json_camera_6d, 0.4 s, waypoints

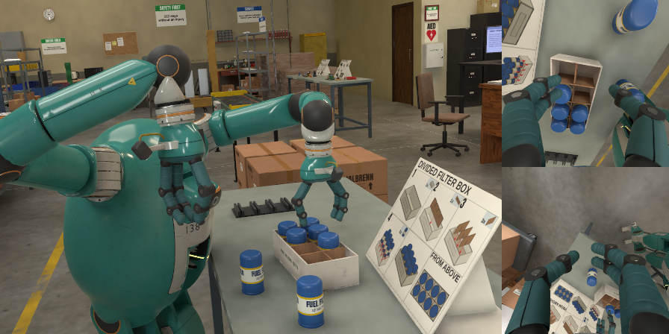R -95 76 832, 14 98 12, -71 2 71, 17, tips 0 -18 145, 12 16 146, -12 16 146. L 161 115 1192, 6 97 23, -92 14 -37, 70, tips 0 44 145, 12 -43 147, -12 -43 147. Base. Camera 576, -7 -97 -23
{"right": {"position": [-0.095, 0.076, 0.832], "rotation": [-0.693, 0.188, -0.696, -0.706, 0.016, 0.708], "gripper": 0.017, "thumb": [0.000, -0.018, 0.145], "index": [0.012, 0.016, 0.146], "middle": [-0.012, 0.016, 0.146]}, "left": {"position": [0.161, 0.115, 1.192], "rotation": [0.390, 0.191, -0.901, -0.919, 0.142, -0.368], "gripper": 0.070, "thumb": [0.000, 0.044, 0.145], "index": [0.012, -0.043, 0.147], "middle": [-0.012, -0.043, 0.147]}, "base": [0.000, 0.000, 0.000]}

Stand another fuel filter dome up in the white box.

{"right": {"position": [-0.095, 0.076, 0.833], "rotation": [-0.692, 0.190, -0.697, -0.707, 0.018, 0.707], "gripper": 0.018, "thumb": [0.000, -0.018, 0.145], "index": [0.012, 0.017, 0.146], "middle": [-0.012, 0.016, 0.146]}, "left": {"position": [0.118, 0.203, 1.059], "rotation": [0.003, 0.224, -0.975, -0.998, 0.065, 0.012], "gripper": 0.071, "thumb": [0.000, 0.044, 0.145], "index": [0.012, -0.044, 0.147], "middle": [-0.012, -0.043, 0.147]}, "base": [0.000, 0.000, 0.000]}
